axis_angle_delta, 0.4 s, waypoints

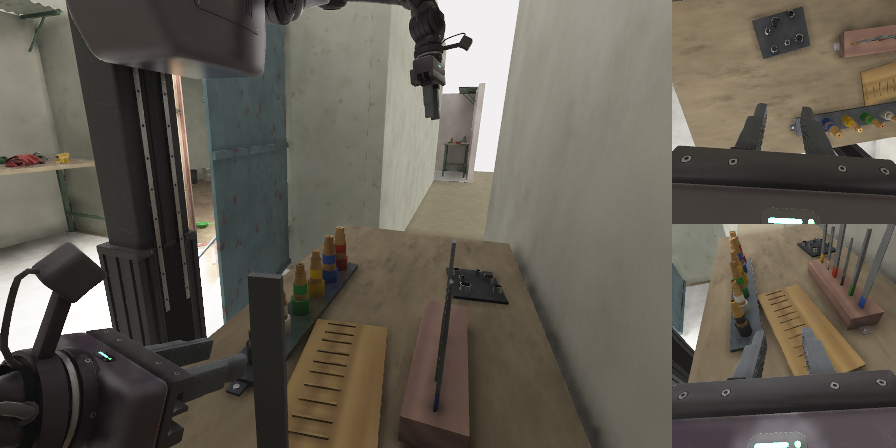R 305 -294 162, 16 91 -37, 98 -18 0, 38. L 429 387 416, 17 -12 -98, -22 -97 8, 36. Base. Camera 505 -512 379, -33 90 -28, 94 34 2

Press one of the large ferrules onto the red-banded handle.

right position: 0.0 0.0 0.0
left position: 0.8 4.6 -7.5; rotation: -0.05 -0.47 -0.88 18.3
base: 0.0 0.0 0.0
